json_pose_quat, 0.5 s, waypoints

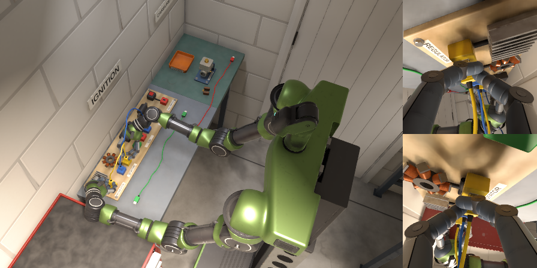R 688 -69 62, -2 68 -73, -93 -28 -24, 0, tips 0 -12 144, 12 -9 139, -12 15 146. L 690 88 62, -2 -69 -73, 92 -29 25, 0, tips 0 11 144, 12 8 140, -12 -16 145. Base. Camera 105 655 1631, 17 -52 -84, -92 -39 6
{"right": {"position": [0.688, -0.069, 0.062], "rotation": [0.298, -0.771, 0.522, 0.212], "gripper": 0.000, "thumb": [0.000, -0.012, 0.144], "index": [0.012, -0.009, 0.139], "middle": [-0.012, 0.015, 0.146]}, "left": {"position": [0.690, 0.088, 0.062], "rotation": [0.303, 0.776, 0.512, -0.210], "gripper": 0.000, "thumb": [0.000, 0.011, 0.144], "index": [0.012, 0.008, 0.140], "middle": [-0.012, -0.016, 0.145]}, "base": [0.000, 0.000, 0.000]}

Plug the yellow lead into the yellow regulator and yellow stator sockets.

{"right": {"position": [0.688, -0.067, 0.063], "rotation": [0.291, -0.772, 0.524, 0.210], "gripper": 0.007, "thumb": [0.000, -0.017, 0.144], "index": [0.012, -0.004, 0.141], "middle": [-0.012, 0.021, 0.147]}, "left": {"position": [0.691, 0.088, 0.063], "rotation": [0.297, 0.778, 0.514, -0.208], "gripper": 0.008, "thumb": [0.000, 0.017, 0.145], "index": [0.012, 0.002, 0.141], "middle": [-0.012, -0.021, 0.146]}}
